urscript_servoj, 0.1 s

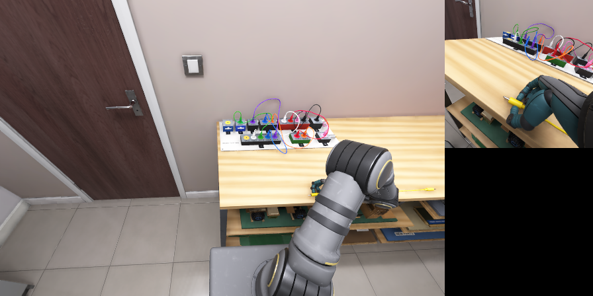R joints 30 43 -35 107 72 77 -102, 354 -221 -1, -7 50 -86, 99 14 0, 7, tips 15 24 91, 15 49 92, 6 37 62. Torso joints 548. Base. Camera 19 155 645, 68 -3 -73, -4 -100 0
servoj([0.5164, 0.7434, -0.6056, 1.8613, 1.2578, 1.3378, -1.7824])
rq_move(234)
set_thumb([0.015, 0.024, 0.091])
set_index([0.015, 0.049, 0.092])
set_middle([0.006, 0.037, 0.062])
set_torso([0.548])
set_base([0.000, 0.000, 0.0000])

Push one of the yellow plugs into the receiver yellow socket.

servoj([0.5172, 0.7438, -0.6054, 1.8620, 1.2580, 1.3378, -1.7839])
rq_move(252)
set_thumb([0.015, 0.028, 0.091])
set_index([0.016, 0.044, 0.092])
set_middle([0.006, 0.036, 0.061])
